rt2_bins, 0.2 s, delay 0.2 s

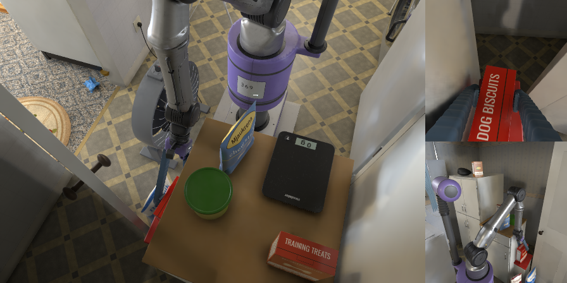R 722 -133 203, 50 -3 -87, -7 -100 -1, 78. Camera 963 180 1331, -43 -20 -88, -35 94 -5

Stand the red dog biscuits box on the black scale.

0 128 128 128 128 129 128 164
